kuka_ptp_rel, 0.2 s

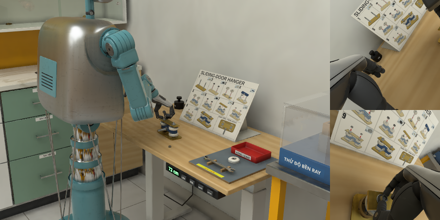R joints 22 3 -52 99 -23 -105 84, 415 -69 68, 0 0 -100, 78 -63 0, 4, tips 18 31 107, 18 58 108, 7 43 74. L joints 12 37 -23 127 27 -76 19, 418 199 143, 0 0 -100, -93 36 0, 96, tips 15 12 123, 21 -106 124, 4 -106 125. Torso joints 323. Base. Camera -779 -1623 749, 58 76 -31, 79 -61 0

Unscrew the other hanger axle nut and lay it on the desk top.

R: GRIP(1.5)
R: SET_thumb({thumb_x -0.1, thumb_y 4.1, thumb_z -1.4})
R: SET_index({index_x -0.1, index_y 0.8, index_z -1.5})
R: SET_middle({middle_x 0.0, middle_y 0.0, middle_z -1.1})
